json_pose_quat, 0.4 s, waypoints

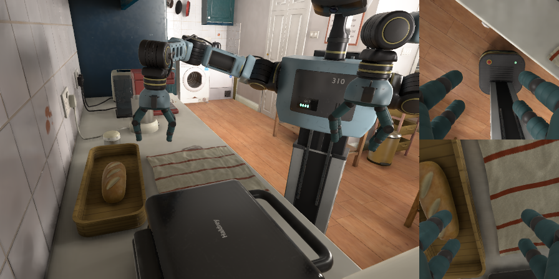R 510 -366 162, 4 -5 -100, -68 73 -6, 72, tips 19 -46 133, 19 42 133, -19 42 133, -19 -42 133. L 370 125 231, 1 0 -100, 2 -100 0, 57, tips 19 38 131, 19 -35 132, -19 -35 132, -19 35 131. Base. Camera 982 137 442, -77 -50 -40, -56 83 3
{"right": {"position": [0.510, -0.366, 0.162], "rotation": [0.011, -0.368, 0.929, -0.029], "gripper": 0.072, "thumb": [0.019, -0.046, 0.133], "index": [0.019, 0.042, 0.133], "middle": [-0.019, 0.042, 0.133], "ring": [-0.019, -0.042, 0.133]}, "left": {"position": [0.370, 0.125, 0.231], "rotation": [0.002, -1.000, -0.008, -0.004], "gripper": 0.057, "thumb": [0.019, 0.038, 0.131], "index": [0.019, -0.035, 0.132], "middle": [-0.019, -0.035, 0.132], "ring": [-0.019, 0.035, 0.131]}, "base": [0.000, 0.000, 0.000]}

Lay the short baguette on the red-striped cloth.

{"right": {"position": [0.554, -0.403, 0.148], "rotation": [0.021, -0.442, 0.896, -0.043], "gripper": 0.087, "thumb": [0.019, -0.052, 0.132], "index": [0.019, 0.052, 0.131], "middle": [-0.019, 0.052, 0.131], "ring": [-0.019, -0.052, 0.131]}, "left": {"position": [0.324, 0.132, 0.209], "rotation": [0.002, -1.000, -0.008, -0.001], "gripper": 0.026, "thumb": [0.019, 0.022, 0.128], "index": [0.019, -0.011, 0.126], "middle": [-0.019, -0.011, 0.126], "ring": [-0.019, 0.010, 0.125]}}
